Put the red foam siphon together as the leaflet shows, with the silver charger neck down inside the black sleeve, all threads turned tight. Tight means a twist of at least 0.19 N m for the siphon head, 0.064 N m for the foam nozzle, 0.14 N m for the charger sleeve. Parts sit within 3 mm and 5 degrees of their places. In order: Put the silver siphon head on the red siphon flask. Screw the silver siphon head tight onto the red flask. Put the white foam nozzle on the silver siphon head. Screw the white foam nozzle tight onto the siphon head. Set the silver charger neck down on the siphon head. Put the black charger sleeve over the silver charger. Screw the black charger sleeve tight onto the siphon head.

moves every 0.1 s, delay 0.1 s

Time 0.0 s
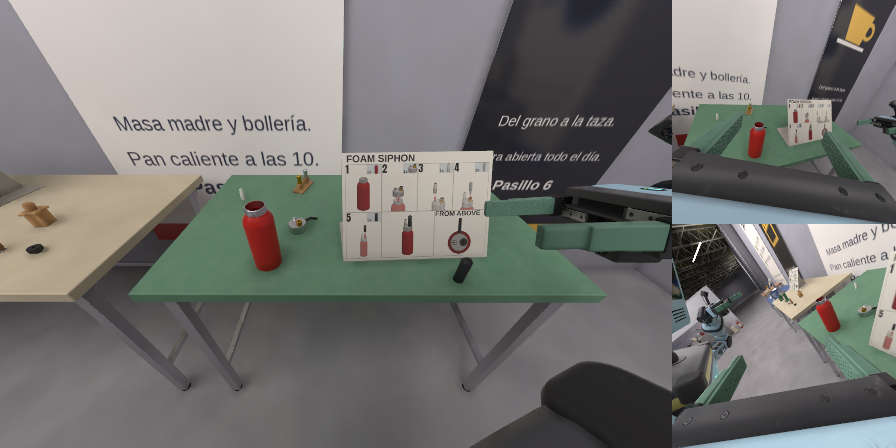C537 R547532303403519518524535591110e632586262 L434511285543512589590501456110e363555202 E480537

hold
R500497500 L500496500
R500489499e498493503 L500489499e503499510
R500481499501500500500e496486504 L501481498501500500500e505494513
R500478500e496482503 L500477499e505488510
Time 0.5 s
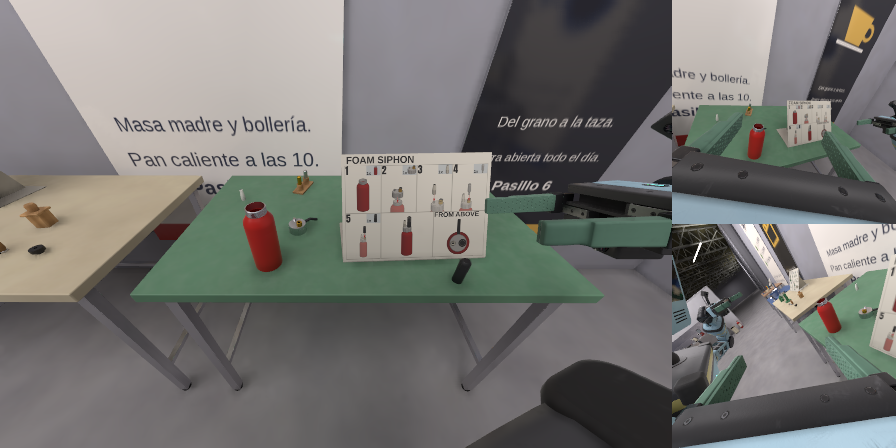C537 R547532303403518518524535591110e631586264 L433510286543512589590501456110e364558207 E480537

R500481500e497483501 L500481501e505487507
R500487501e497487499 L500488502499500500500e505492505
R500496501499500500500e497495499 L499497502e503499504
R500500501 Le501503502
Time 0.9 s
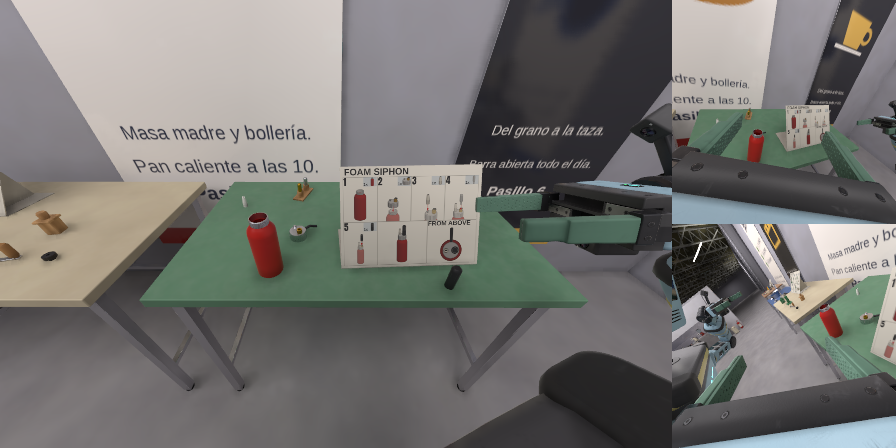C537 R546534306403519518524535591110e628589267 L432512289543512589590501456110e365562212 E480537

L500501500
hold
hold
hold
B501502498
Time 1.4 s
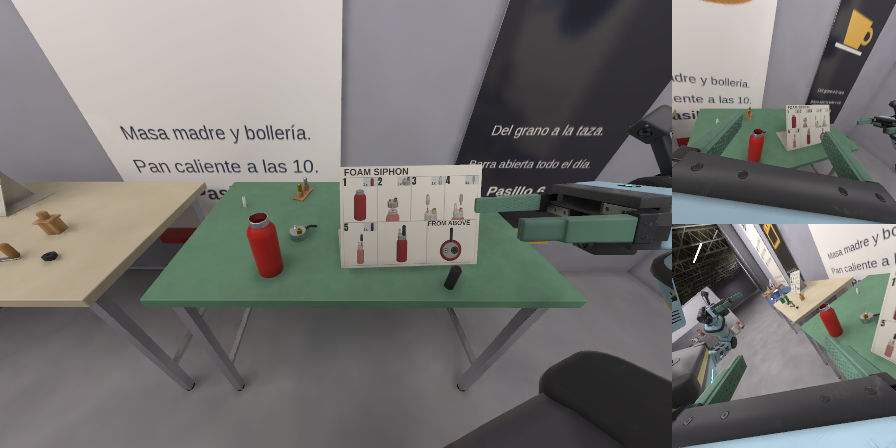C537 R546533306403519518524535591110e628588267 L432512289543512589590501456110e365562212 E480537

B503505494
B505508489
B506511485
B508514481
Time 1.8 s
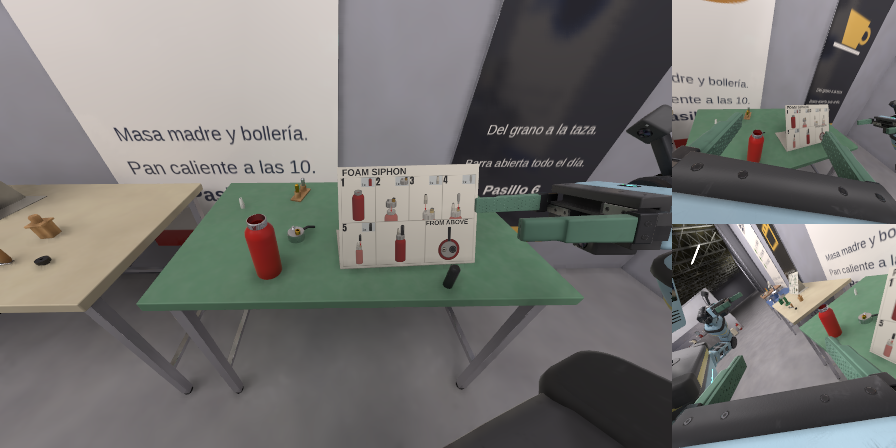C537 R546533306403519518524535591110e629588267 L432512289543512589590501456110e365562211 E480537

B510517477
R499500500 B512519473
B513522470
B515525467
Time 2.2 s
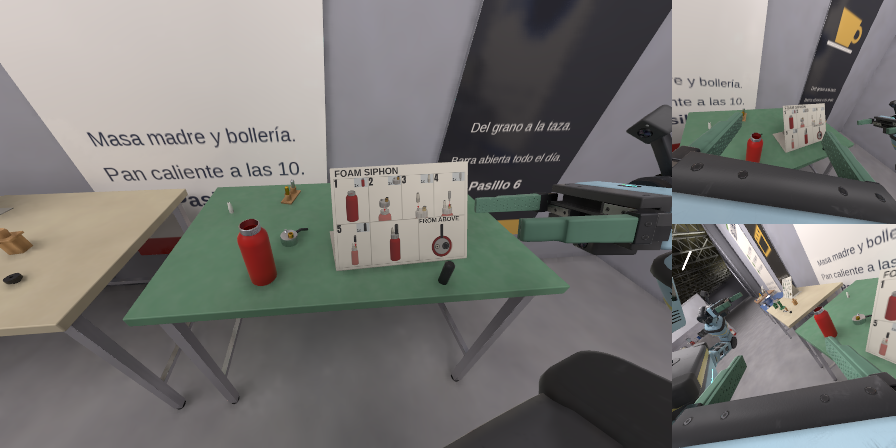C537 R546533306403519518524535591110e629588268 L432512289543512589590501456110e366562210 E480537

B516527463
B518529460
B519531458
B520532456
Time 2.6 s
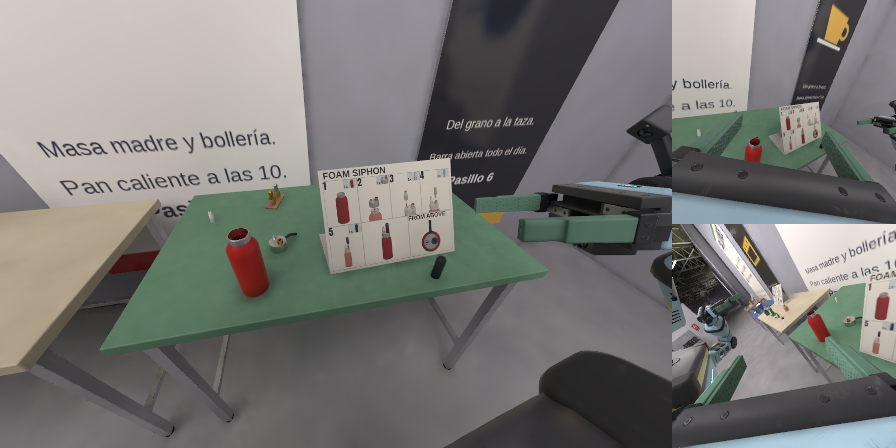C537 R546533306403518518524535591110e629588268 L432512289543512589590501456110e367562209 E480537

B521533453
B522535451
B523537450
B523537449
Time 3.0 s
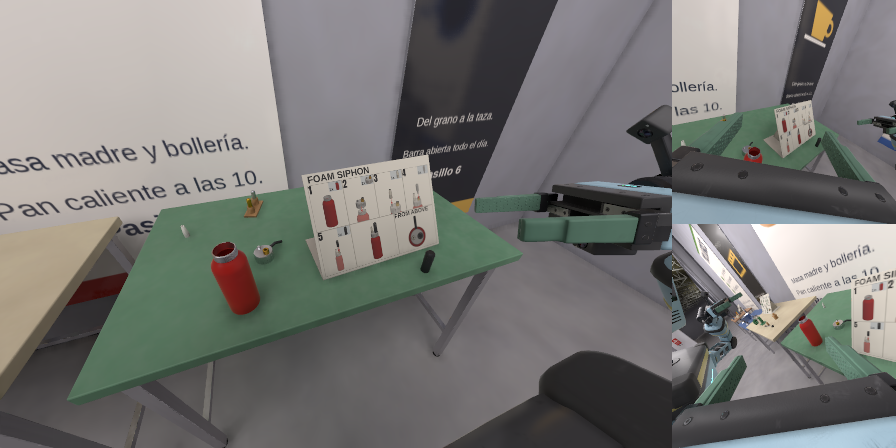C537 R546533306403518518524535591110e629588269 L432512289543512589590501456110e367562209 E480537

B524538448
B524538447
B524538447
B524538447
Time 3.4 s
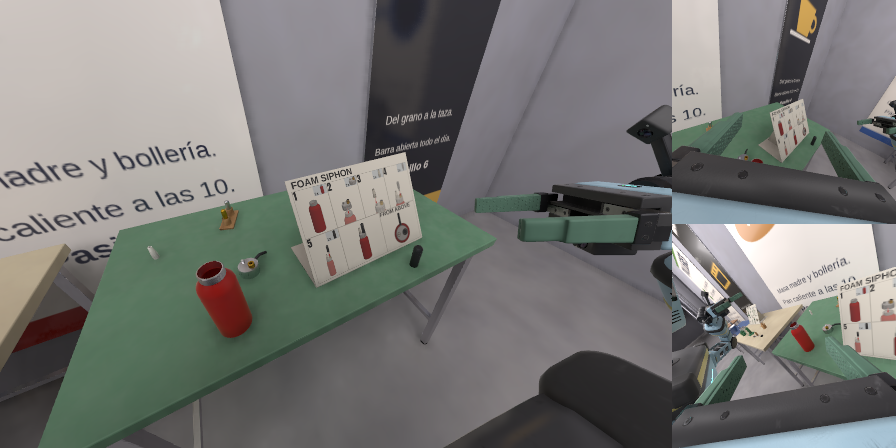C537 R546533306403519518524535591110e629588267 L432512289543512589590501456110e365562212 E480537

B524538448
B523537448
B522536450
B522535451
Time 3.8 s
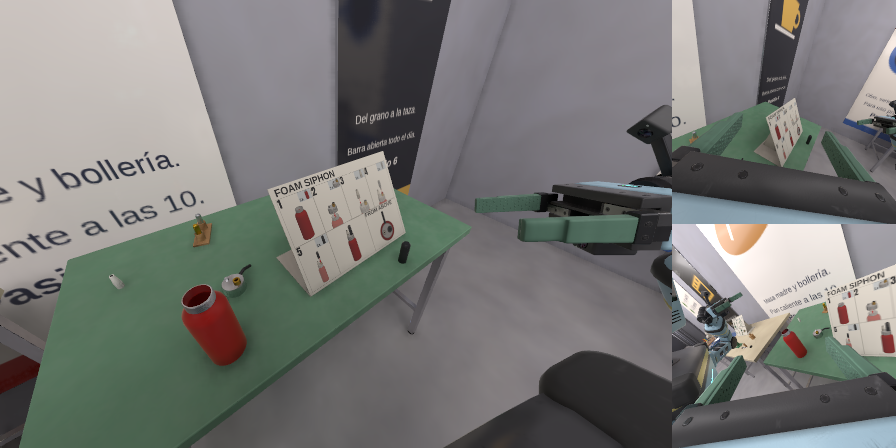C537 R546533306403519518524535591110e630588269 L432512289543512589590501456110e367562209 E480537

B521534453
B520532456
B519531458
B518529461
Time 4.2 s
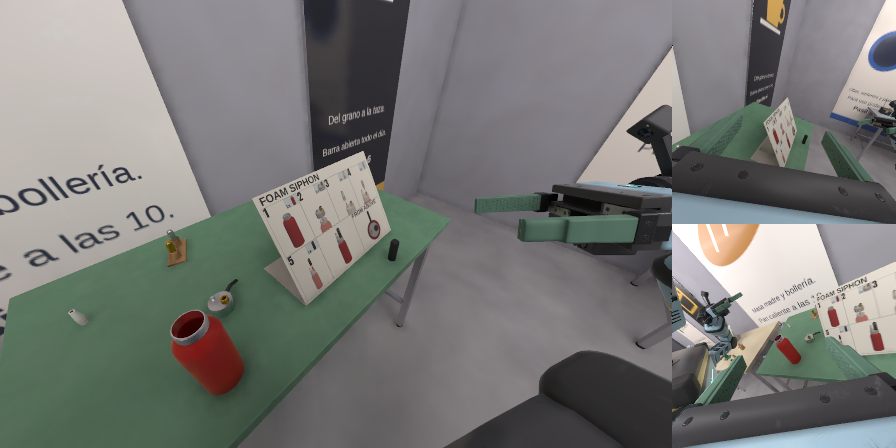C537 R546533306403519518524535591110e630588268 L432512289543512589590501456110e367562209 E480537

B516526463
B515524467
B513522470
B511519474
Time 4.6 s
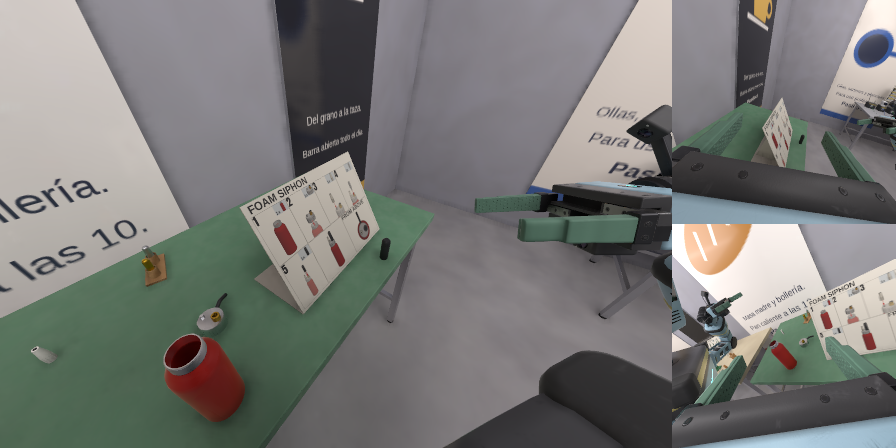C537 R546533306403519518524535591110e629588268 L432512289543512589590501456110e366562210 E480537

B509516478
B508514482
B506511485
B505507489
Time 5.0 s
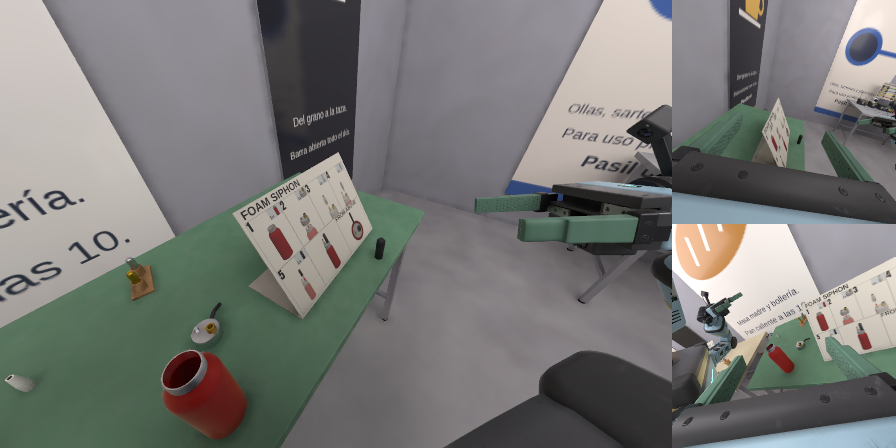C537 R546533306403519518524535591110e629588267 L432512289543512589590501456110e365562212 E480537

B503504494
hold
hold
hold
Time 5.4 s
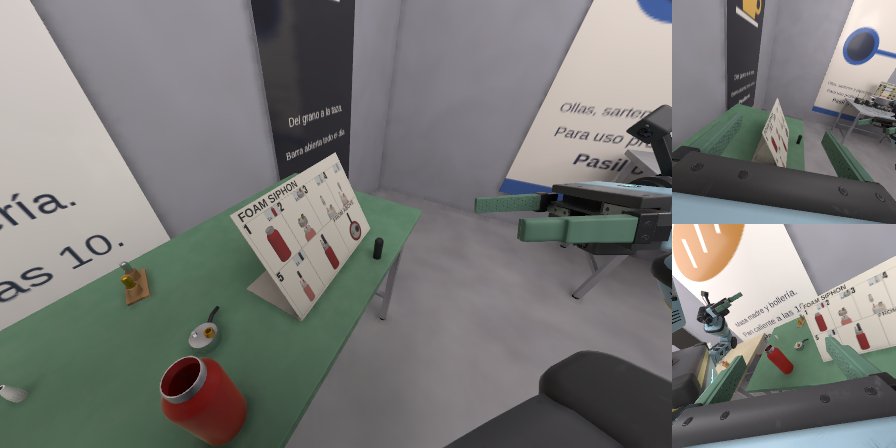C537 R546533306403519518524535591110e628588267 L432512289543512589590501456110e365562212 E480537

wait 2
E504500
E524500
E555500
E585500
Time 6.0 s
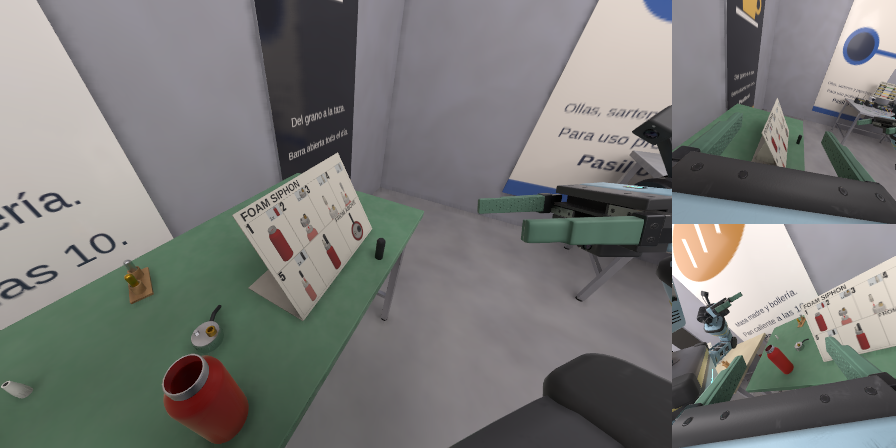C537 R548533305404519520526535590110e629588263 L434512290546512588589501454110e364562215 E482537

E602500
E598500
E573500
hold
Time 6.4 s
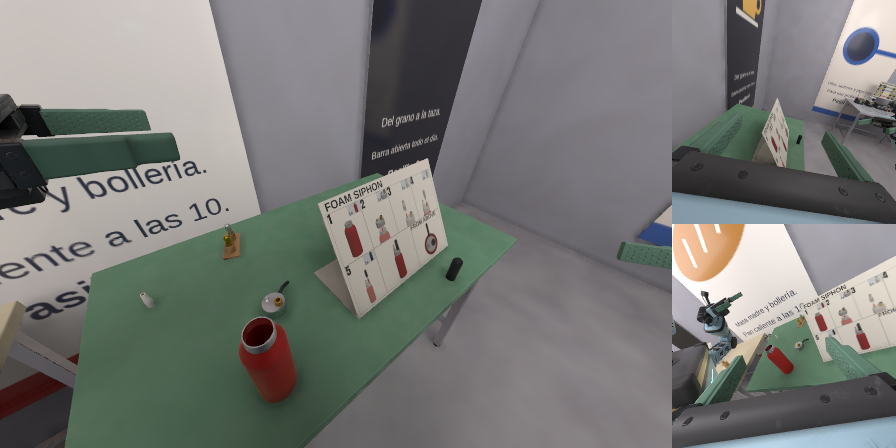C537 R575533278421519559561535571110e631588206 L465512313578512561561501421110e371562273 E507537

hold
hold
hold
hold
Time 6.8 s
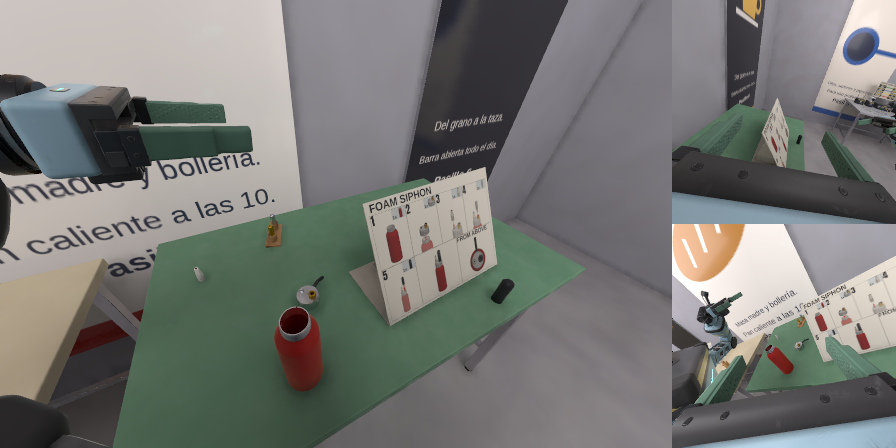C537 R579533270427519566568535565110e628588193 L473512315584512553553501415110e375562286 E512537

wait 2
R489502504500497498500 L502514504495500504500
R477504509501493495500 L504529509490499509495
R466511515501488492500 L506545514484498514500
R459519518502485492497 L507555516481498518497
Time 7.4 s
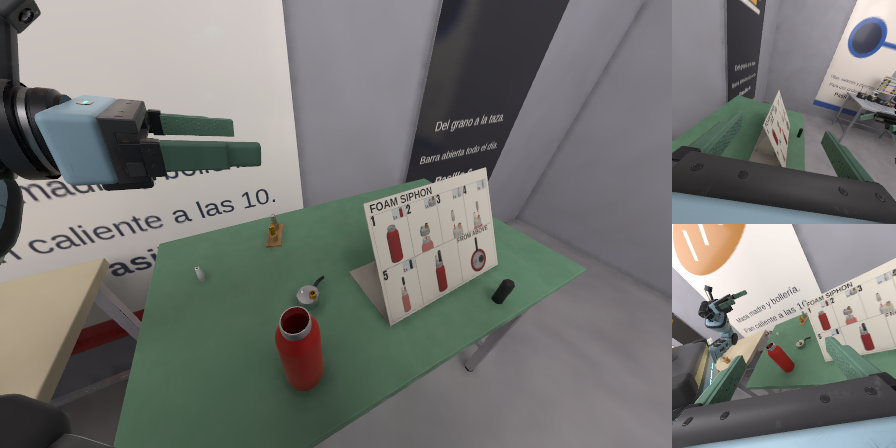C537 R572535273424522561564531570110e632582196 L474520318582525552554497416105e376561287 E512537

R461524516502486493500 L506555515481497518500
R467525512503488495500e511476508 L505549513483497516500
R470526511503489496500e507484513 L505546512484496515496
R469529512503489497500e497509528 L505547512484496516500
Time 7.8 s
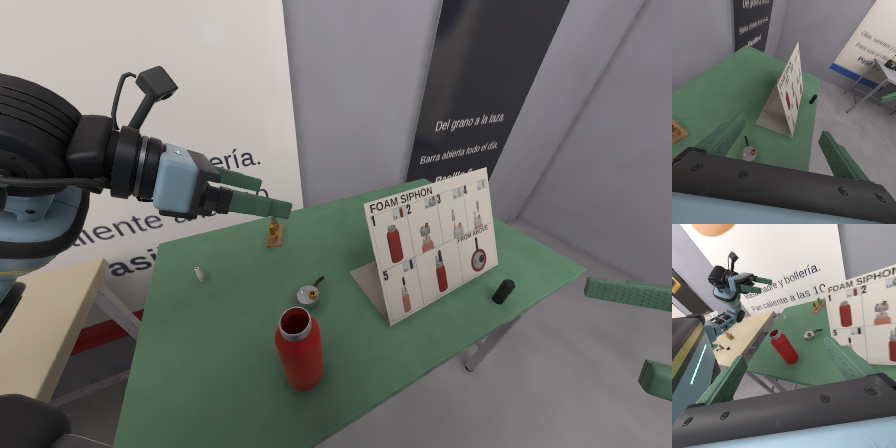C537 R558543279416528547553524581107e637574200 L477541324571554545559489420102e380561291 E512537

R468532513503489497500e489525537 L504550514484495517497
R466536514503488497500 L504555515482494519500
R464539515504486498500 L505558516481493521497
R463541515505486499500 L505560516481492523500
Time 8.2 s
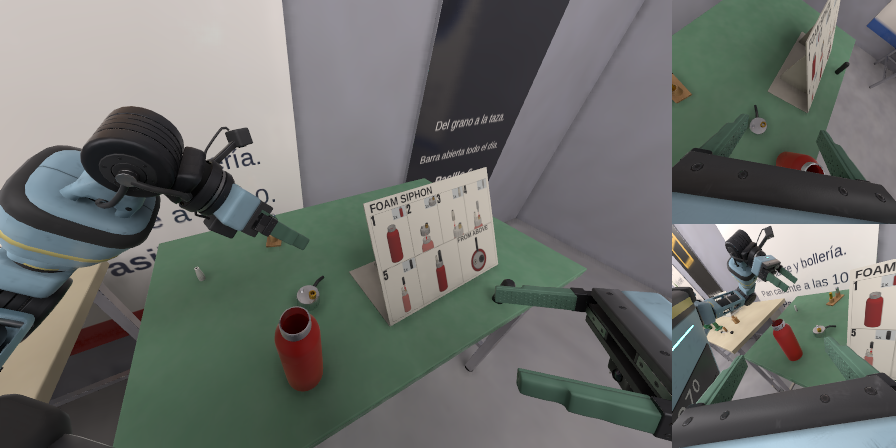C537 R544557285411530533540519590107e633581214 L478563329551580532568486428095e389563298 E512537

R462542515505486500497 L505561515482492524497e535500518
R462542515505486501500 L504558514484492522500e531494516
R462542515505486502496 L503554513486493520500e528492514
R462541514506486502500 L501549510490494516500e524500509
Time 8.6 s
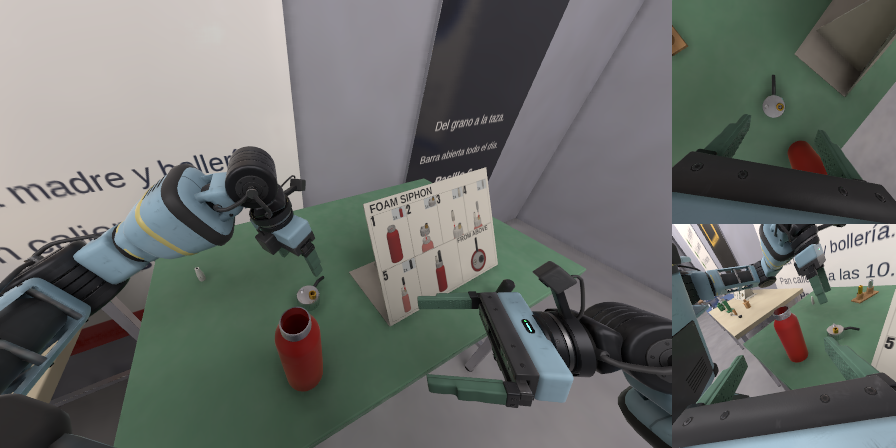C537 R526578292405527513516511598107e615599230 L480592337514599508581494441089e407562307 E512537

R463540514506487503500 L501543507494496510500e518508504
R465539513505489504500 L501535503497498505500
R467538511504490504500 L500524501
R471534508504493503500 L500513500
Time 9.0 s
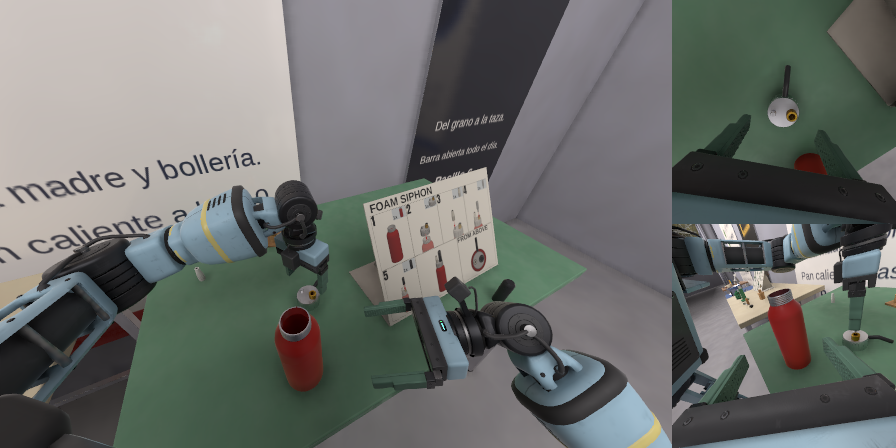C537 R512593298402522498499504600103e603607237 L481608339500600500584500445089e412565308 E512537

R475531505503496502500
R481525502
R488517500
R494509499500500499500
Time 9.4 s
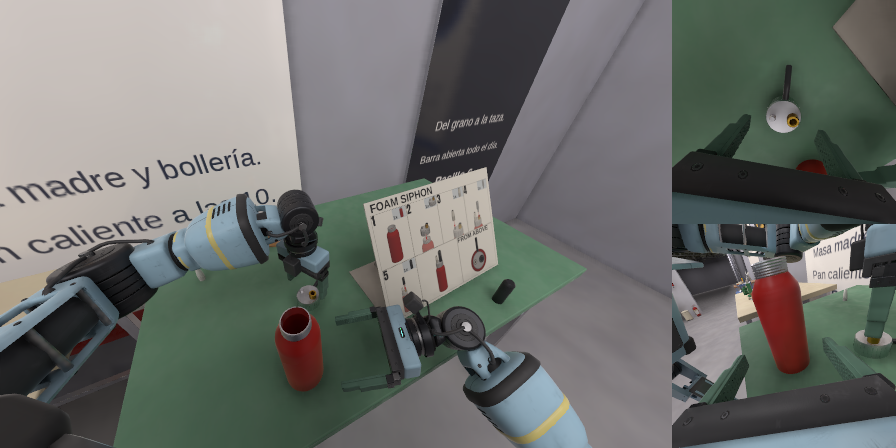C537 R500608300402519491491500600103e591612239 L481611339500600500584500445089e412567308 E512537

R498504500
R500501500500500500500
R500500500
L500500500500500500496
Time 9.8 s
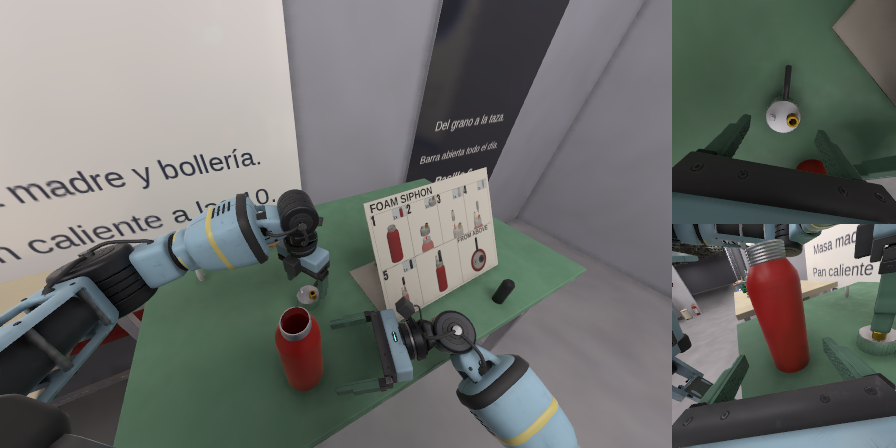C537 R499609300402519491491500600103e591612239 L481611339500600500584500445089e412567308 E512537

R494501501 L500506501
R486504501500500500497 L500516501500500500494
R477506500 L500524501
R471506499 L500527501500500500497
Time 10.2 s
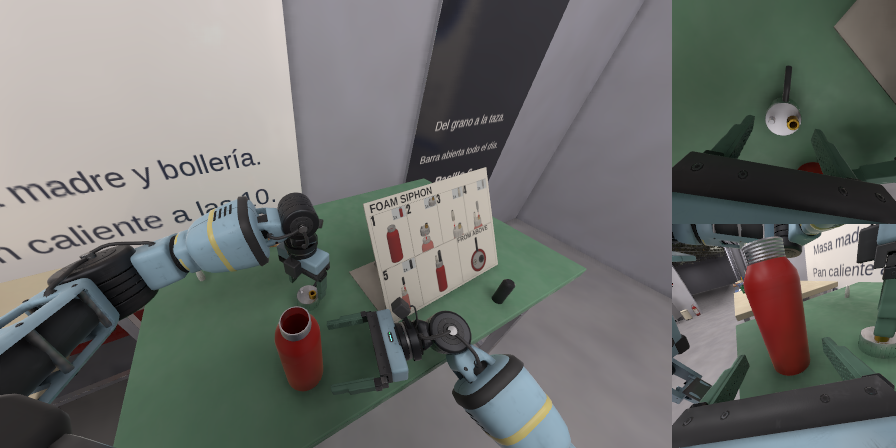C537 R496610300402519491491500600100e589613240 L481614340500600500584500445079e412568307 E512537

R470506499 L500523501
R472505498 L500518500
R477504498 L500510500
R483503499500500500497 L500504500
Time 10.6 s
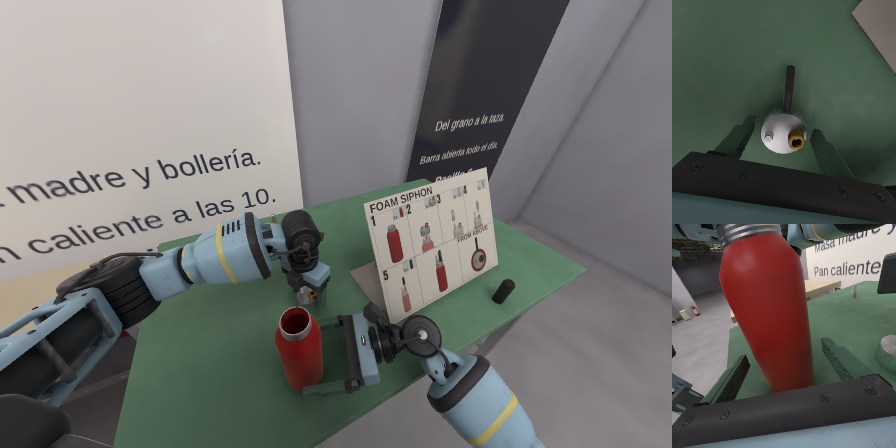C537 R484613300402519491491500600100e581614242 L481624340500600500584500445076e412572306 E512537

R491502499
R497501499
hold
R500500500500500500468 L499500500500499500476
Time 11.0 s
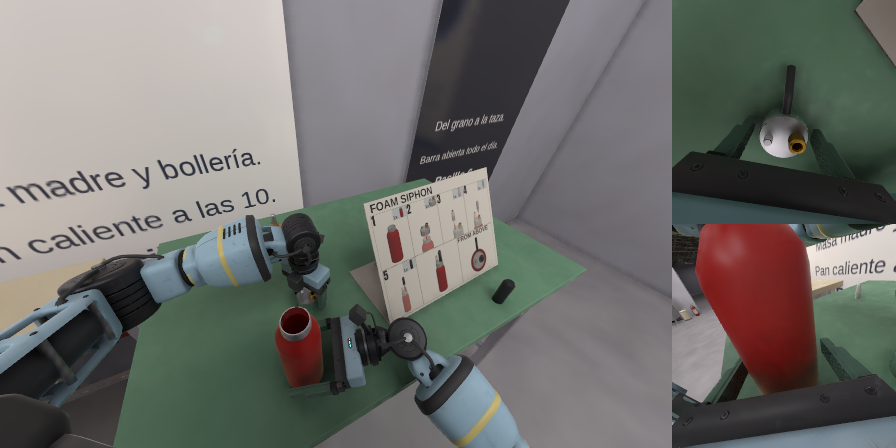C537 R479614299402519491491500600097e578615243 L481625340500600500584500445076e412573306 E512537

hold
L500500500
hold
hold
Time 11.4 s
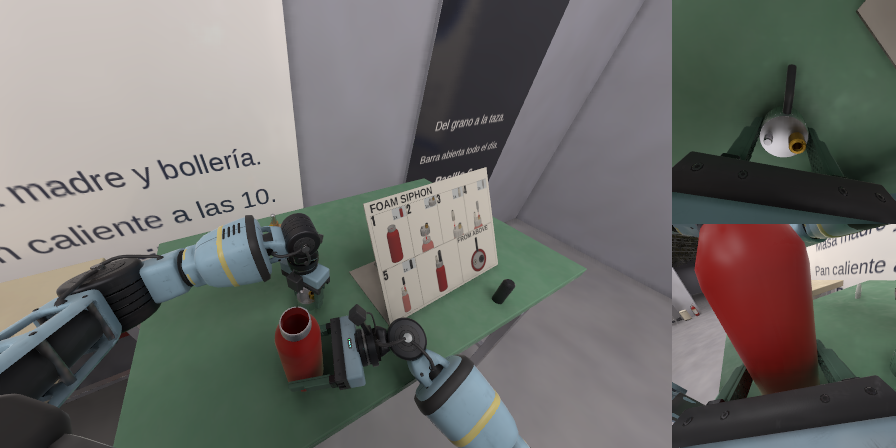C537 R479614299402519491491500600076e578615243 L481625340500600500584500446058e412573306 E512537

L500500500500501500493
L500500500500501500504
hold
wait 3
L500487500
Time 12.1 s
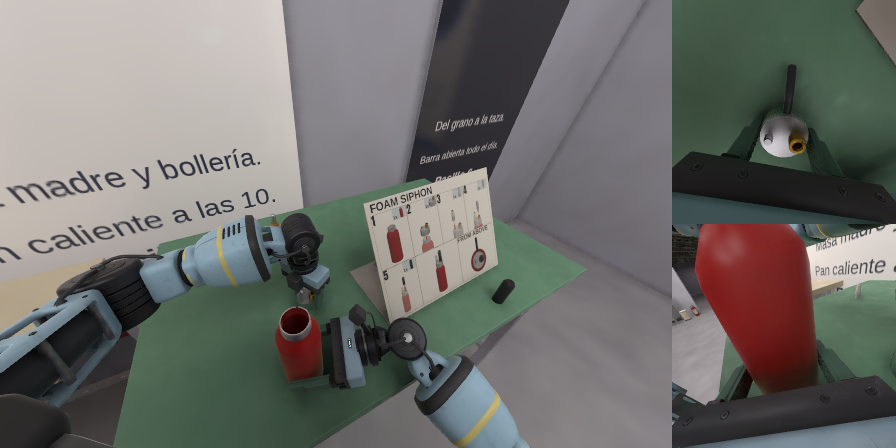C537 R479614299402519491491500600076e578615243 L481625340500600500584500445058e412573306 E512537

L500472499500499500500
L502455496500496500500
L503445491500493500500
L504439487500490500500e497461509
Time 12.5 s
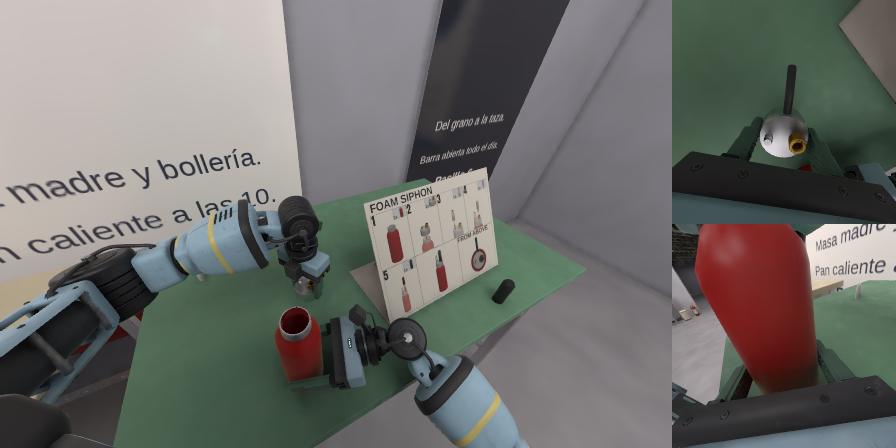C537 R479614299402519491491500600076e578615243 L481611339500600500586500449058e412568307 E512537

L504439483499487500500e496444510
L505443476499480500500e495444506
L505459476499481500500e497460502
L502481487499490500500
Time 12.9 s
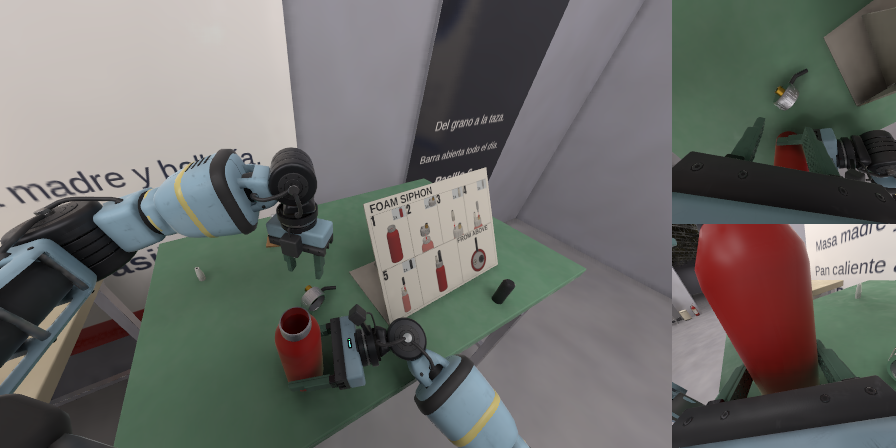C537 R479614299402519491491500600076e578615243 L483587330501600501596500470052e410549311 E512537

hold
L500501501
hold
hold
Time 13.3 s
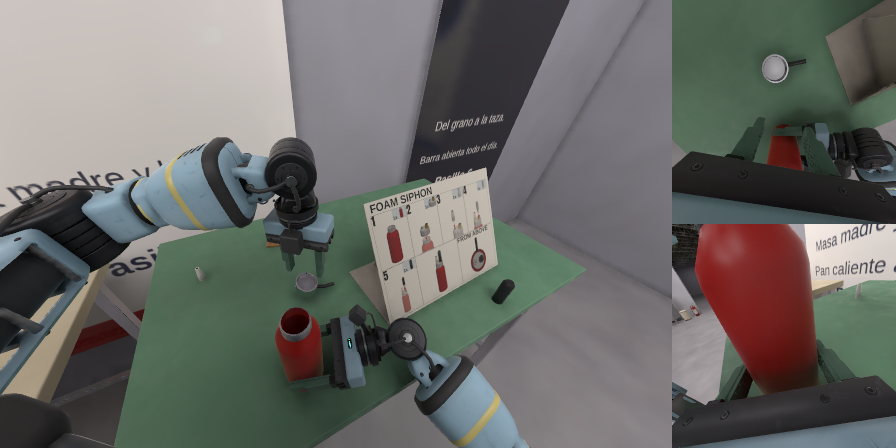C537 R479614299402519491491500600076e578615243 L484584329501600500597499475052e410544311 E512537

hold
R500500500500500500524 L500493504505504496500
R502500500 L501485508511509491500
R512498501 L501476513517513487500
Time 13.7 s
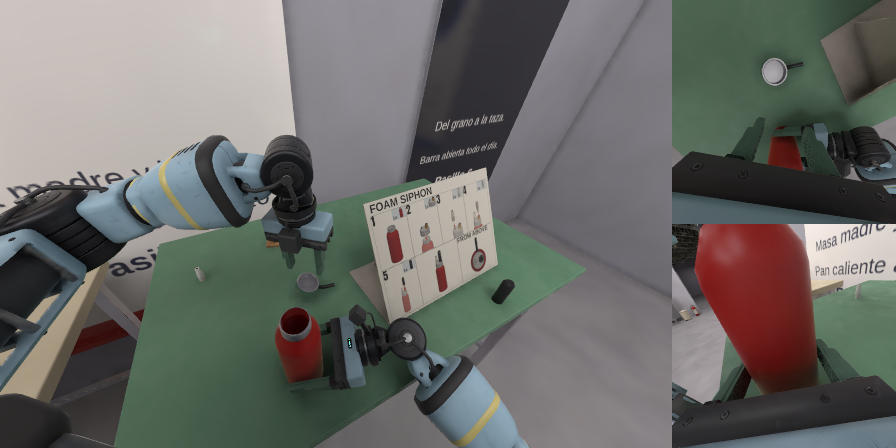C537 R479614299402519491491500600089e578615243 L484582330505600505596497471052e409544310 E512537

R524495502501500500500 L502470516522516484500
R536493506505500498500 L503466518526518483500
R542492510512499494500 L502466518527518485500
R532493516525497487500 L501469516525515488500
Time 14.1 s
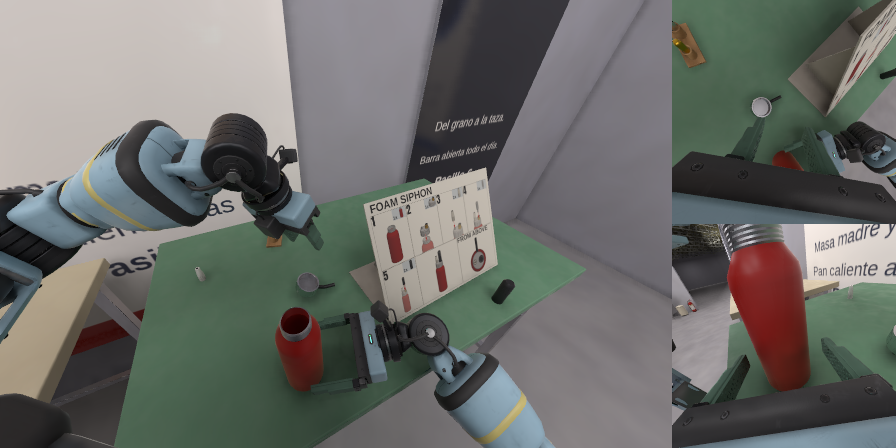C537 R491612301403522492491495599100e585614242 L485569337531589533584491446052e397543305 E512537

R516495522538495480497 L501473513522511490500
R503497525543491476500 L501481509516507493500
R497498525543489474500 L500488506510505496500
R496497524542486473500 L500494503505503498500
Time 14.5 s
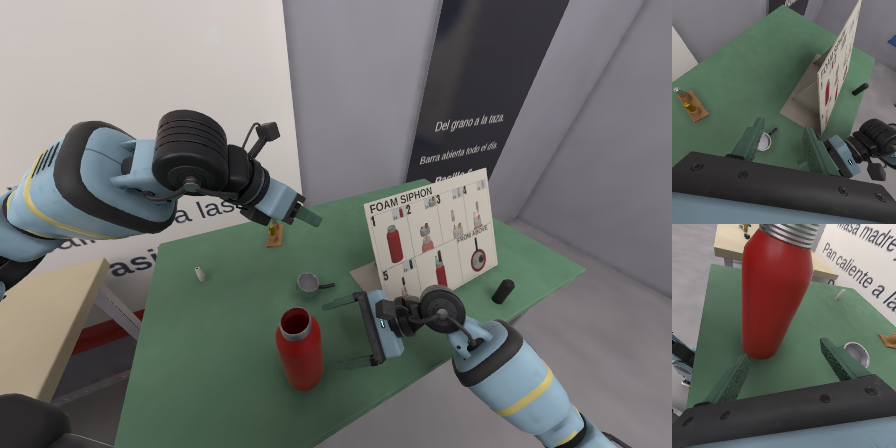C537 R497610311414552504472448581097e592605251 L485559342548572551574499432052e388544300 E512537

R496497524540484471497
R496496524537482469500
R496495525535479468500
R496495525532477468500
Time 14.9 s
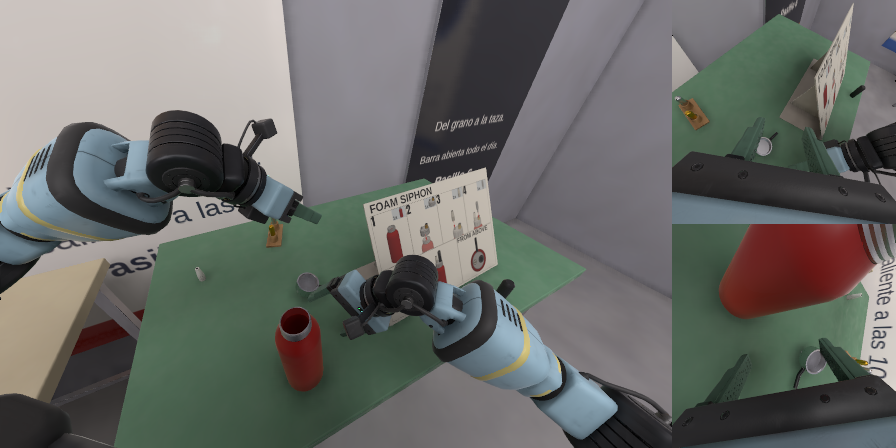C537 R495608321440577523430436531094e590591266 L485558342550570552572500431052e387545299 E512537

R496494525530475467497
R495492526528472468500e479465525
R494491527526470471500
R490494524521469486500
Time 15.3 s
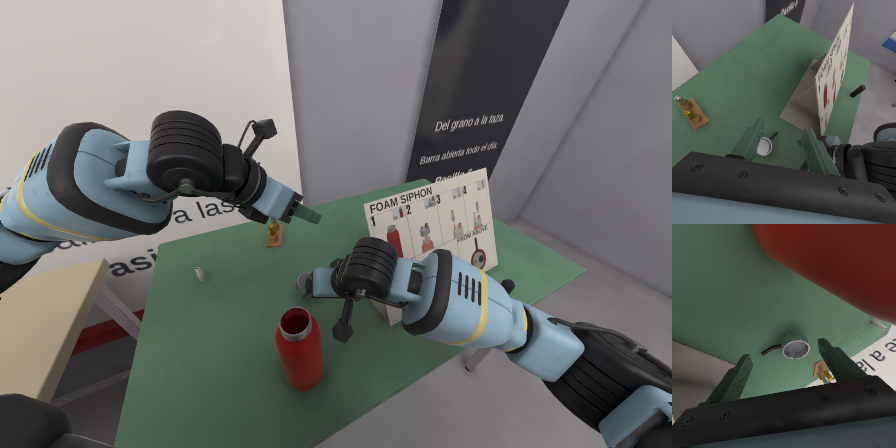C537 R493605332467584542406476474091e582575279 L485558342549570552572500431052e387545299 E512537

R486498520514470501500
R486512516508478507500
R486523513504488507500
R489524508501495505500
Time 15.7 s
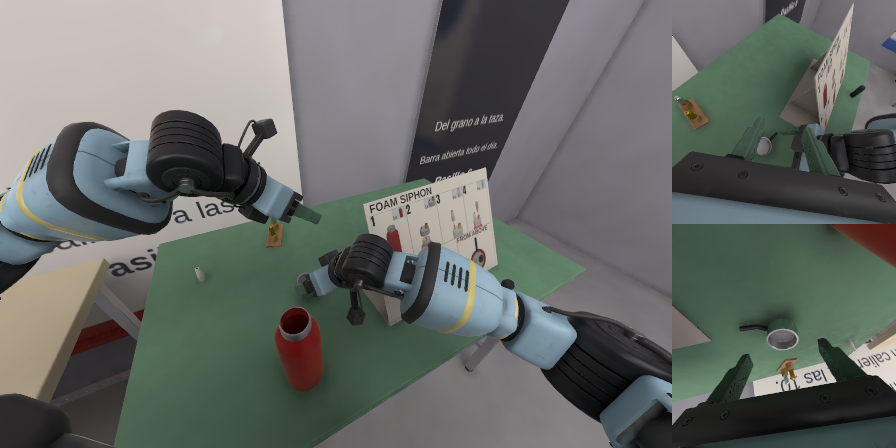C537 R486609342451576543424486437091e580573280 L485558342549570552572500431052e387545299 E512537

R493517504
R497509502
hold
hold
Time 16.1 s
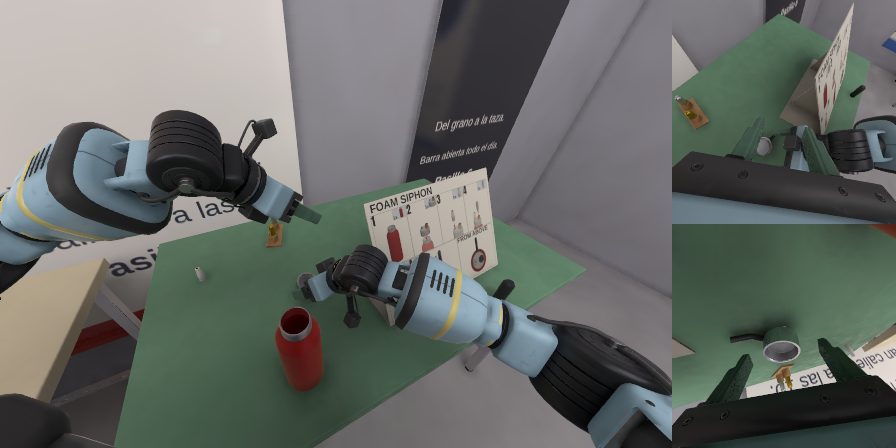C537 R485614343449575542425485436091e578576279 L485558342549570552572500431052e387545299 E512537

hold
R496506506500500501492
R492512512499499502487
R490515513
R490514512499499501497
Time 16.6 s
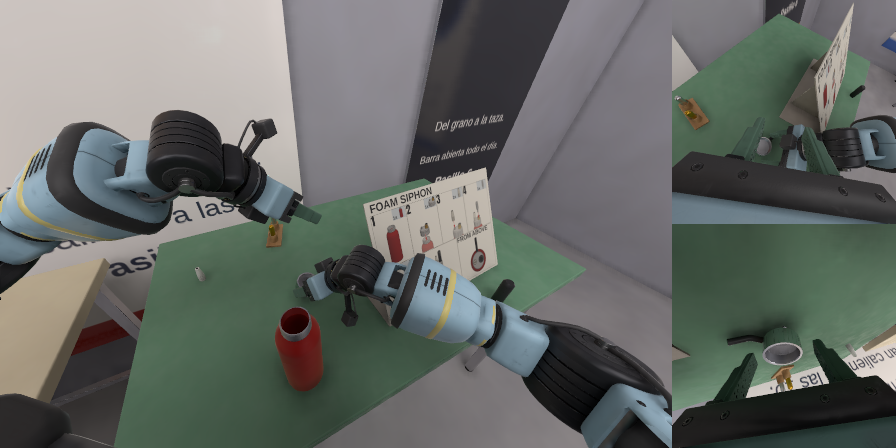C537 R483617346447574541425483436078e574577280 L485558342549570552572500431052e387545299 E512537

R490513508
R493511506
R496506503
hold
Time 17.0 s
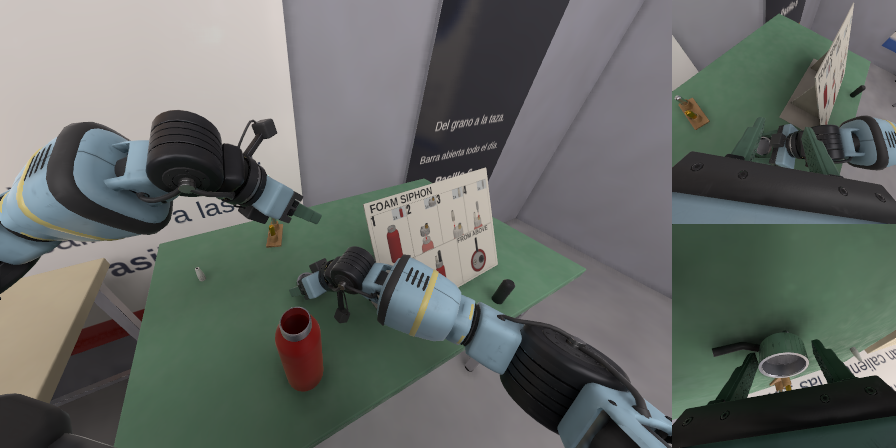C537 R479622349446574540426482435075e569578280 L485558342549570552572500431052e387545299 E512537

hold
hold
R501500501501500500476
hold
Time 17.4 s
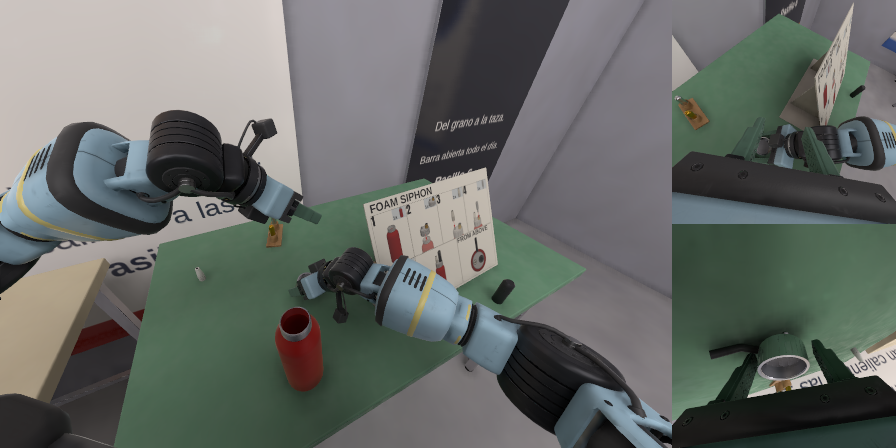C537 R479622350446574541426482435075e569578280 L485558342550570552572500431052e387545299 E512537

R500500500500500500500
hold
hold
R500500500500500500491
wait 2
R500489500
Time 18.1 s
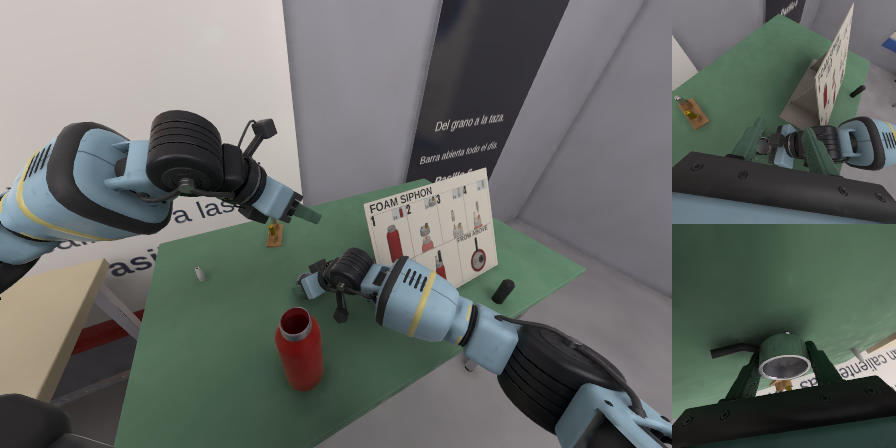C537 R479622350446574541426482435059e569578280 L485558342549570552572500431052e387545299 E512537

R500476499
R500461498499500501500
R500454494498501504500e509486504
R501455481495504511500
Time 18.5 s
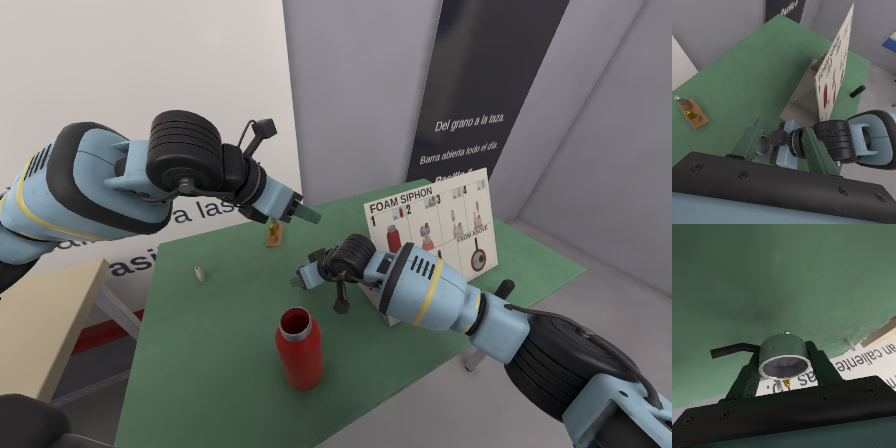C537 R479610349446574540426481436059e571574282 L485558342550570552572500431052e387545299 E512537

R504462467491507519500 L502500499500500500505
R510470459484509529500 L510499492497500499500e505496504
R518476459478510537500 L520497484494500497510
R529479467474509540500 L532496475490500495500
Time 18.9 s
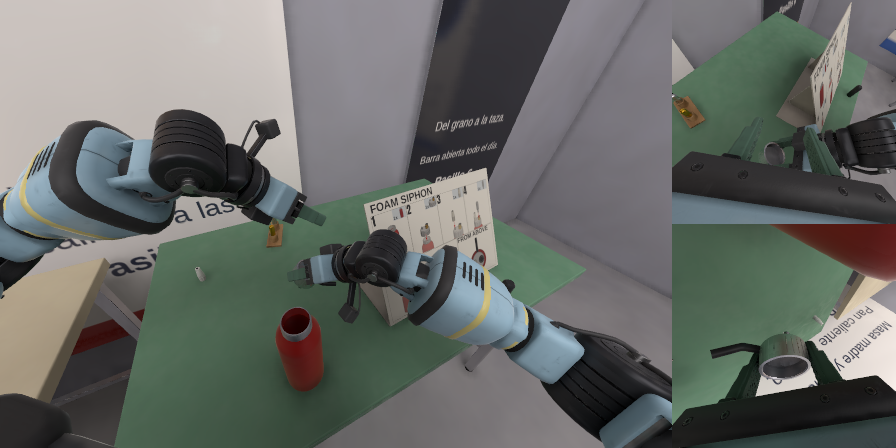C537 R482595335428559536432446451059e583578277 L488558340551571549572496431064e388544300 E512537

R536478476472507541500 L541495467487500493510
R539478483471505540500 L544494464486499493500
R541478488470502539500e515534456 L545494464486500493509e537495517
R544477491469498539500e503534459 L544497466486500494500e537496515
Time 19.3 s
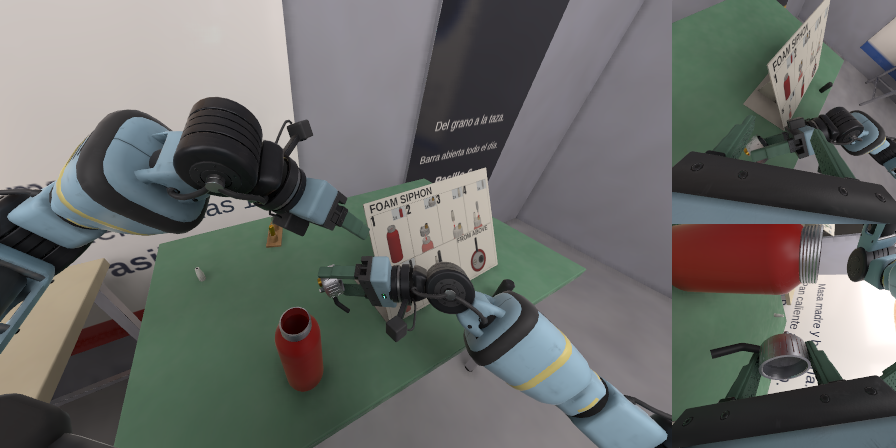C537 R500584324405517525481402494059e600597254 L508555324559573534571474435087e404542308 E512537

R546477492468495538500 L543500470487500494500e538501513
R547477493469492537500 L538508480490500496500e533507510
R547478493470489536500 L532515491494500497500e527509506
R542480494474488532500 L522515499
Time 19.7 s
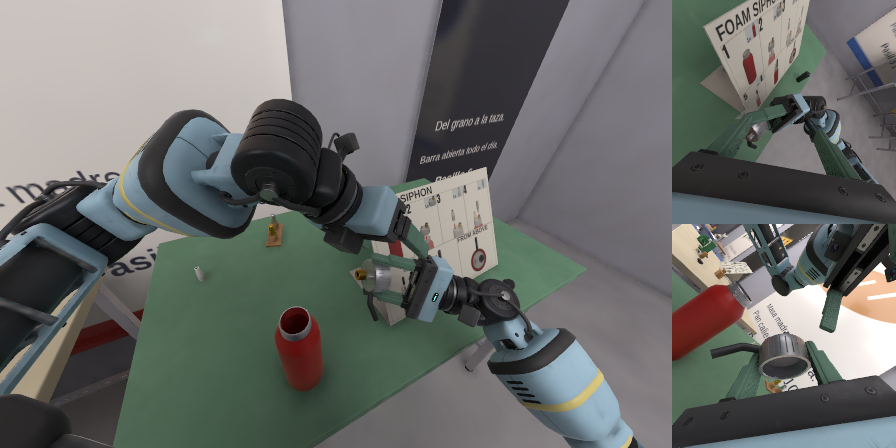C537 R520574320405473516531414540059e598607242 L525558315563574524569460440087e419544313 E512537

R535485496479488526500 L513512502499500499503
R525489497485491519500 L505507502
R517493498490493513500
R508497499495496507500 L500500500
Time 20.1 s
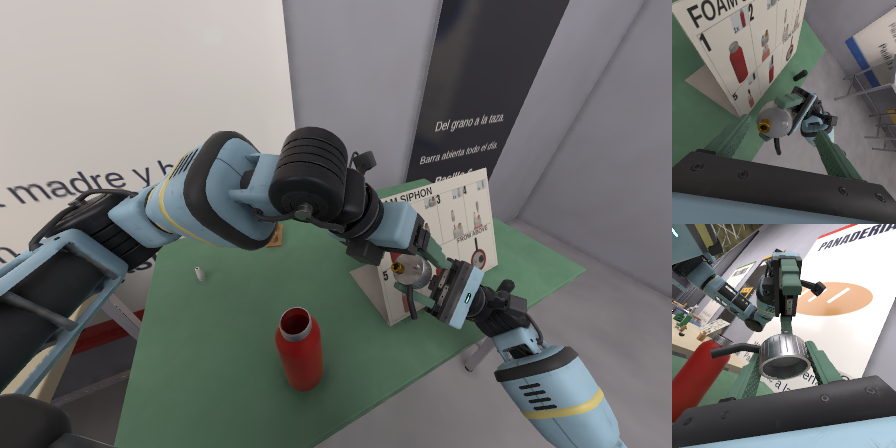C537 R532569319414451513546436562059e596610238 L528562316564574523569459440090e422546313 E512537

R502499500
hold
hold
L504509502500499501494
L508519503499498501489
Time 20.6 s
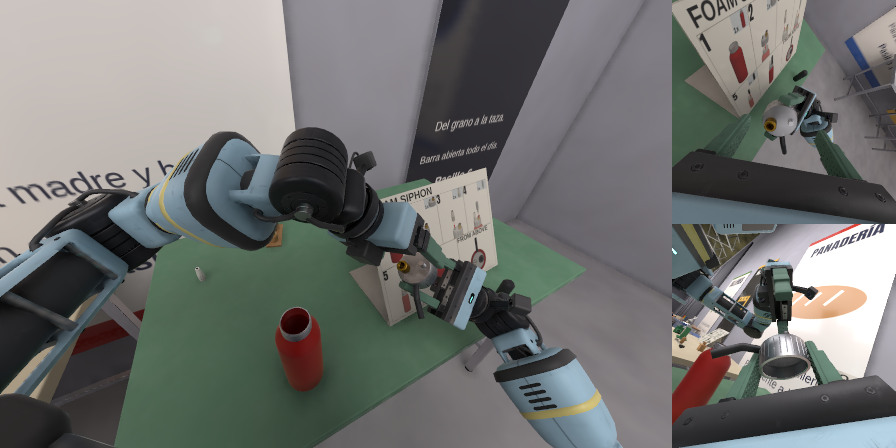C537 R533569319415448512546439565059e596611238 L528562316564574523569459440090e422547313 E512537

L512522504499498500500
L513519504499498500496
L511516504
L509512503
